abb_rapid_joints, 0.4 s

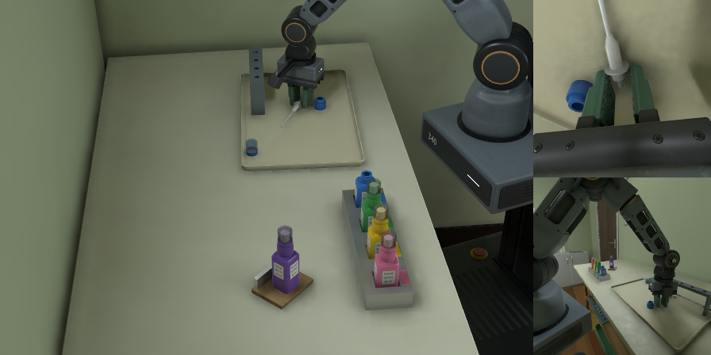R joints 39 31 108 0 41 -82, 401 -275 20, -1 0 -100, 68 -73 -1, 21. Torso joints 408. Base. Camera 1086 1373 1082, -27 -76 -58, -93 36 -3
MoveAbsJ [38.8,31.4,108.1,-0.4,40.9,-81.7], vmax, fine, tool0;
g_MoveTo 20.6;
Set_torso [408.0];
Set_base [0.0,0.0,0.0];

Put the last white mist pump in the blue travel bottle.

MoveAbsJ [38.8,31.5,108.3,-0.5,40.6,-81.6], vmax, fine, tool0;
g_MoveTo 0.0;
